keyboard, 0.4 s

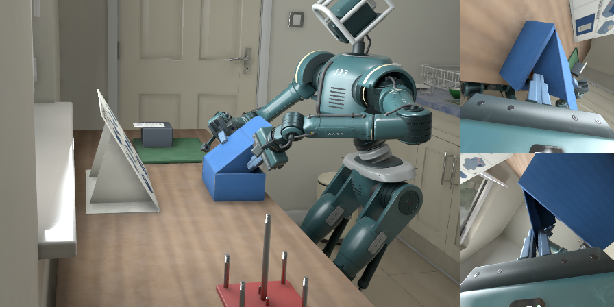R 5 448 1900, 10 10 -99, 61 78 14, 6. L 83 469 1733, -46 67 58, -42 -74 53, 0. Base. Camera 1376, 1 25 97, 100 -4 0

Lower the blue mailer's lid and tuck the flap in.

R> x1 L> d15 r43 s21 k3 l2
